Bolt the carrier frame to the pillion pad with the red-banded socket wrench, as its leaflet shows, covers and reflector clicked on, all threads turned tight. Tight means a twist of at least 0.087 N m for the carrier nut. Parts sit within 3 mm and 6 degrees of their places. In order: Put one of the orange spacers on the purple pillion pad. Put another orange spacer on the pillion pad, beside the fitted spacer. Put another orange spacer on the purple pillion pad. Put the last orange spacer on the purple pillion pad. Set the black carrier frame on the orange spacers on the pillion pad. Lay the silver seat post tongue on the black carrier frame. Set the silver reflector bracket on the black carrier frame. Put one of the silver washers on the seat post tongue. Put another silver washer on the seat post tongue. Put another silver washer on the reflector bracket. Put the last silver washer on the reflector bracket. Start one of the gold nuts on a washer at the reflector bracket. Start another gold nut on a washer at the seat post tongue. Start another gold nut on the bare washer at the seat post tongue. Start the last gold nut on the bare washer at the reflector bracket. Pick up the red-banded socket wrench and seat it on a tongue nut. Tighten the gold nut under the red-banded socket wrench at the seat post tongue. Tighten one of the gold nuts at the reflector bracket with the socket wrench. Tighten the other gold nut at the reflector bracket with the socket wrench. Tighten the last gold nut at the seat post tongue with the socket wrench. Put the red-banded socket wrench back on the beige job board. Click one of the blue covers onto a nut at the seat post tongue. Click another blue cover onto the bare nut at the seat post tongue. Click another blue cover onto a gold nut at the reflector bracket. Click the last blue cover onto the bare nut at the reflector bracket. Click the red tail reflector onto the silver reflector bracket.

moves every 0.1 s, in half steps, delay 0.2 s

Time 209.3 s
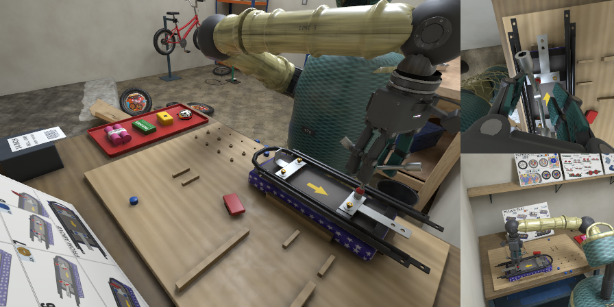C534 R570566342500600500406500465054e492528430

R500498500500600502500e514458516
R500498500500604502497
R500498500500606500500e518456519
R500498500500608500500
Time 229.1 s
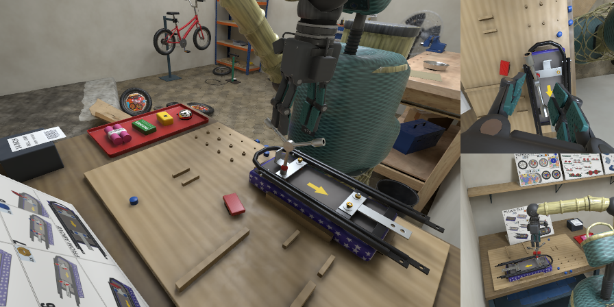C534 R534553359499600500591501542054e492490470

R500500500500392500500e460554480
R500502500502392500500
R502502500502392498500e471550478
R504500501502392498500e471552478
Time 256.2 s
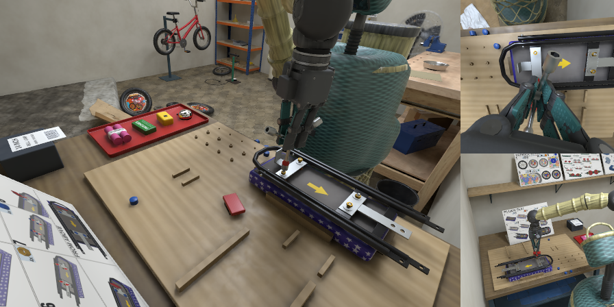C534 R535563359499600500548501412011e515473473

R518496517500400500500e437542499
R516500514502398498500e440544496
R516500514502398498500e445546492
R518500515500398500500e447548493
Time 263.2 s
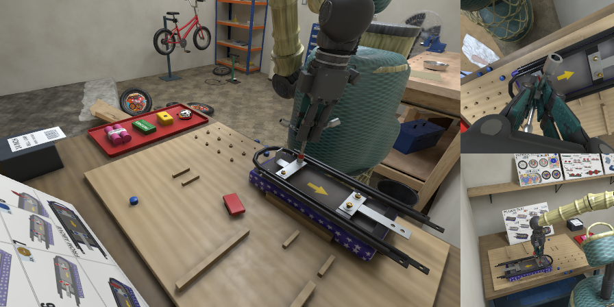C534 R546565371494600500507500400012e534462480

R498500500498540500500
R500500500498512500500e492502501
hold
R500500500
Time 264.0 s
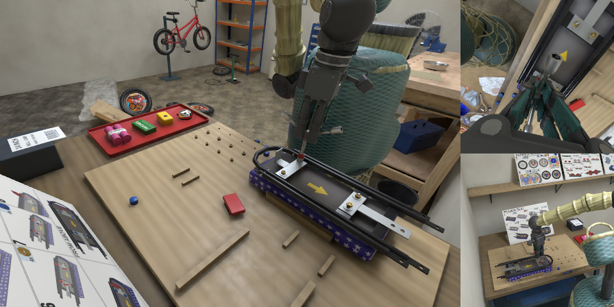C534 R547565371495600503447500415012e538462479

hold
R500498500
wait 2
R500500500500500500540
R500500500500500500540
R500500500500500500538
hold
R500496500500498500500
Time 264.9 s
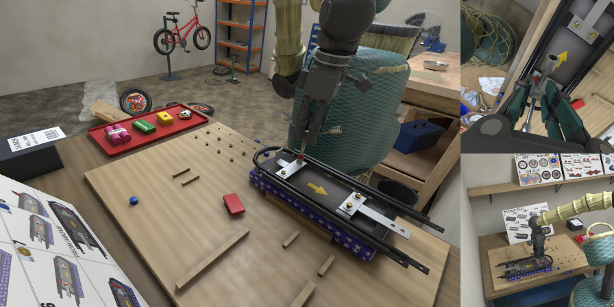C534 R547565371495600503447500415038e537462479

R500478500500490500500
R500458502500476500500
R500450502500448500500e453508520
R500454500500424498500e423520517
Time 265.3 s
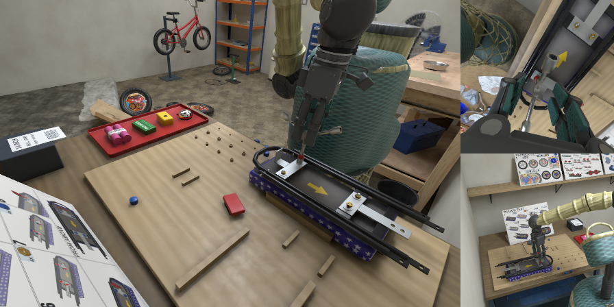C534 R547563371495600503449500414054e537462480

R498468500501408496500e408532509
R500480500501396496500e403540501
R502492500503392496500e402548492
R500502500503392496500e407554483
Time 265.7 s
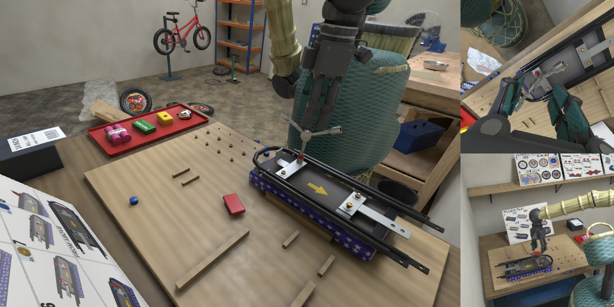C534 R546553371495600500501500400054e522466484

R500506500505392497500
R500502500505392497500e425560475
R502502500502394498500
R500502500502394498500e439560475
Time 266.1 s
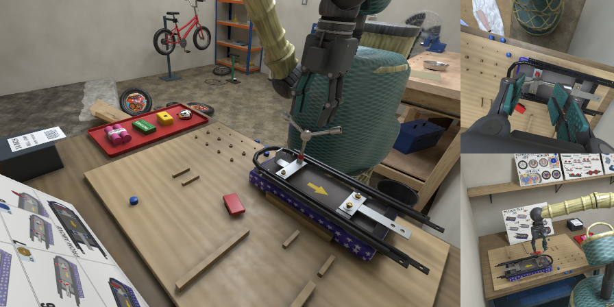C534 R546553371498600499575501434054e502477481

R502500500502392500500
R500502498500392500500e447560472
R502502500500392500500
R500502500502392500500e457558472
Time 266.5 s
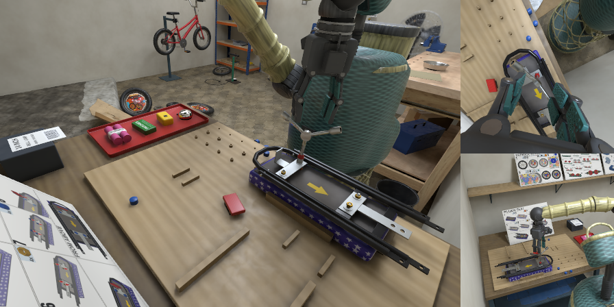C534 R546553371499600500599501510054e489490476

R502500500502392500500
R500502498502392500500e466558471
R502500500500392500500e468560469
R502502500500392500500
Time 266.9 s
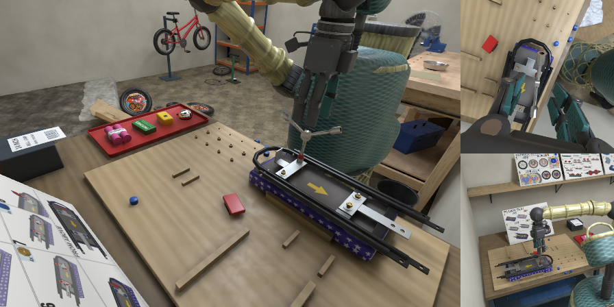C534 R546553371499600499559501581054e479502470

R502502500502392500500e478556471
R502500500502390500500
R498502500502390500500e482556471
R500500500500392500500
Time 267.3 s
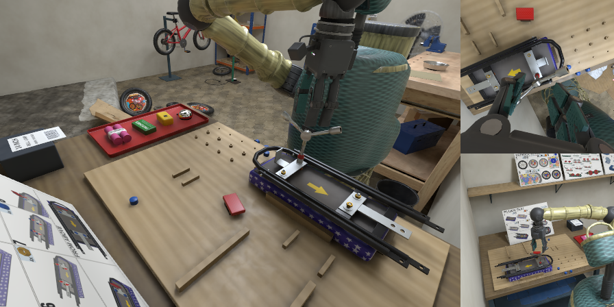C534 R546553371499600499491501600054e473515463

R500500500500392498500e488554470
R502500500502392500500e490554468
R502502500502394500500e494550471
R502502500500398500500
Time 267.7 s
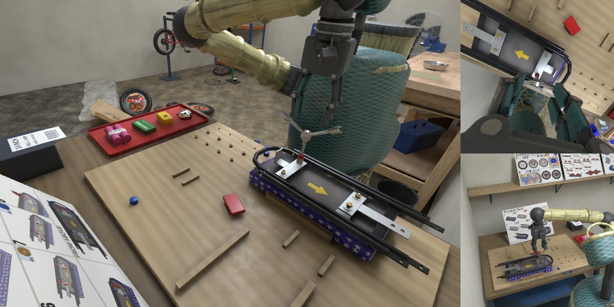C534 R546552371499600499414500550054e470527457

R500504500500406500500e500498502
R500510500500416500500e503466519
R502528500500448500500e496486516
R500550500e490518503
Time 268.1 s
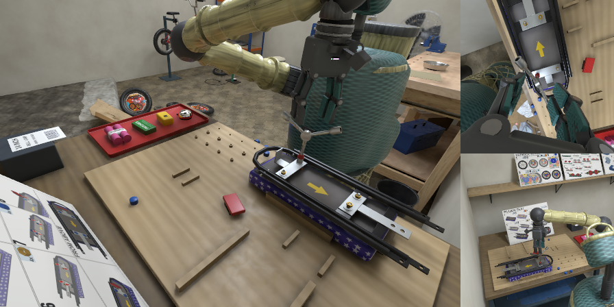C534 R546553371500600499401499484054e469534453

R498558498e488530498
R500548500500500500500e490526499
R502526500
R500508500
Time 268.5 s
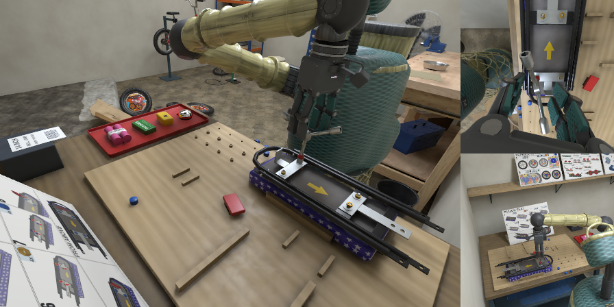C534 R546563371499600499411499454054e467535455

hold
hold
R500500500500532500460
R500500500500566500460e504472513
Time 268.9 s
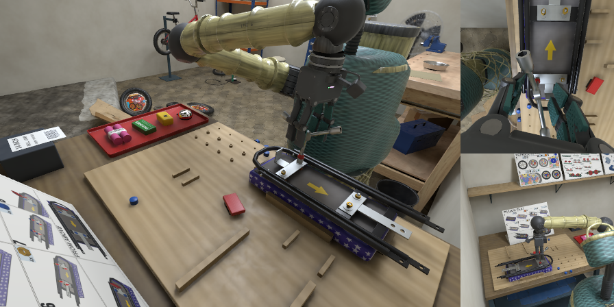C534 R546566371499600499411499453054e466537455

R500498500500586500460
R500500500500600500466e509456519
R500498500500606500500e511454522
R500498500500608502500e515450522
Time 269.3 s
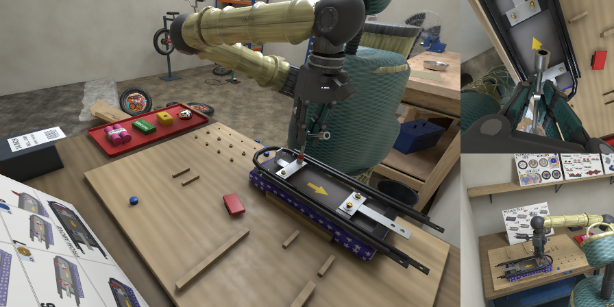C534 R546566371499600500400499504012e467531458

R500498500500608502500
R500498500498606502500e519446523
R500498500498606502500
R500498500500608500500e525446524
